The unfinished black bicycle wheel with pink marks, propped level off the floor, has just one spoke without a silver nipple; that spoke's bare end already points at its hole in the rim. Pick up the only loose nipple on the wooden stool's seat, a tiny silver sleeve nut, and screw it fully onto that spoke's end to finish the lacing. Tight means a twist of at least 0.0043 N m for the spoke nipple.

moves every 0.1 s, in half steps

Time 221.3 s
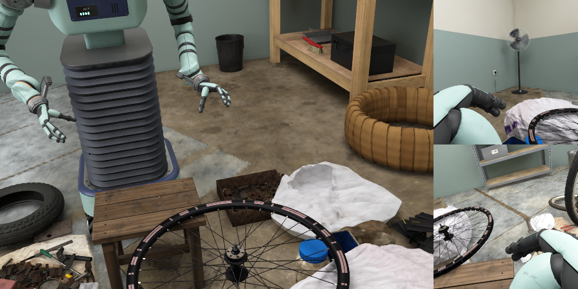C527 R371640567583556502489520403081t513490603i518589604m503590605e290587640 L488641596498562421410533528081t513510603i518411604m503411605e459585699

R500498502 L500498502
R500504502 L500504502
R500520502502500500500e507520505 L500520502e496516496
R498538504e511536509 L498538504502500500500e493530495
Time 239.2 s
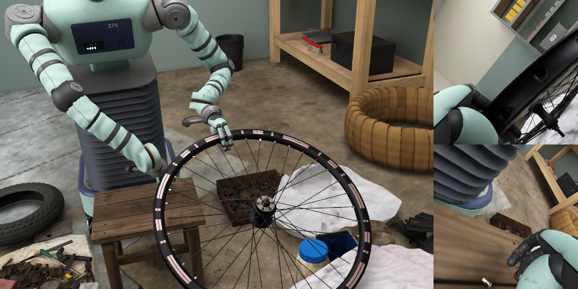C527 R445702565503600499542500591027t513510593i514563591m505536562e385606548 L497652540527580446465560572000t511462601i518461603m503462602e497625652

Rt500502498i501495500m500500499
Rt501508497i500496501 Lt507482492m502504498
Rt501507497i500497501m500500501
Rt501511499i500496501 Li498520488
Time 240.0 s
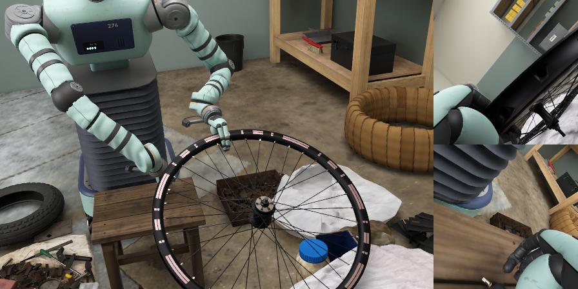C527 R445702565503600499542500591006t514524589i516549589m505536561e385606548 L497652540527580446465561572000t513464602i518460604m506462603e497625652

Rt500502501
Ri499503502m500500501
R498500502t501505498i501495498m500500499
R498510502t501501500i500501500m500500501
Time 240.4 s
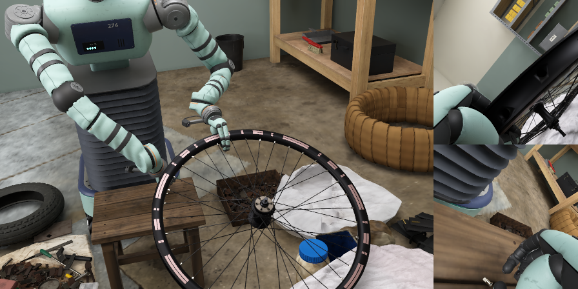C527 R445702565503600499542500591004t515526589i516549590m505537562e385606548 L497652540527580446465561572000t513464602i518460604m506462603e497625652

R498516500e499528526
R498514502t500499501m500500501e499526526
R496508502i499502501e500516520
hold
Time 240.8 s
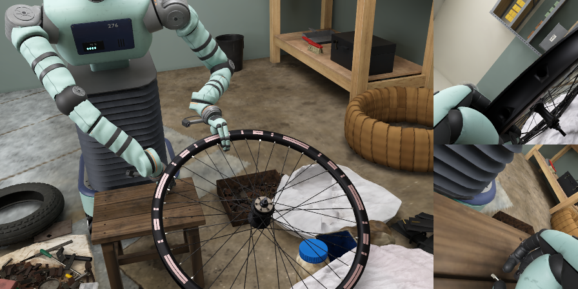C527 R445706565503600499542500591006t515526590i515553591m505537563e385611552 L497652540527580446465561572000t513464602i518460604m506462603e497625652

hold
hold
R498498500 L500496502502492500500
R498500500 L500496502502484500500
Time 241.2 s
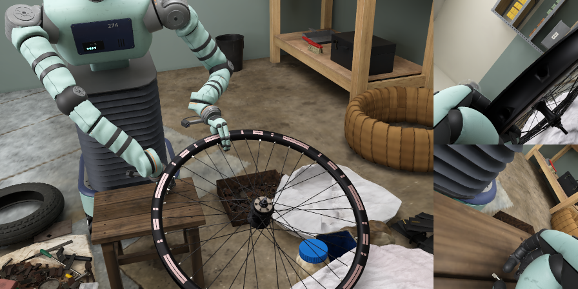C527 R444706565503600499542500591007t515526590i515553592m505537563e385611553 L497652540528580446464561571000t513464602i518460604m506462603e496626652

R498500500 L500496502502480502500e462526488
R500498502 L500496502500480502500
Re497510510 L498496502500480500500
R498496500 L498496502502482500500
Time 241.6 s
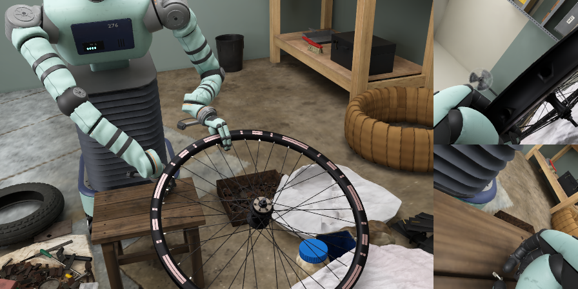C527 R445707565503600499543500591007t515526590i515553592m505537563e385612554 L498652540536579451453561564000t513464602i518460604m506462603e488630651

hold
R498496502
Lt504480491
hold
